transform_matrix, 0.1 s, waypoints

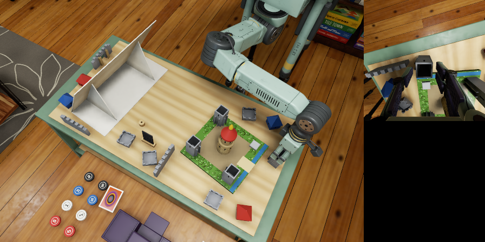R 633 322 111, 0 0 -100, 99 -13 0, 53. Base. Camera 1126 258 985, -38 -29 -88, -61 79 0
matrix: 0.134 0.991 0.002 0.633 0.991 -0.134 0.001 0.322 0.001 0.002 -1.000 0.111; gripper: 0.053
base: 0.000 0.000 0.000

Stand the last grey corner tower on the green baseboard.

matrix: 0.123 0.992 -0.007 0.633 0.992 -0.123 -0.002 0.322 -0.003 -0.006 -1.000 0.092
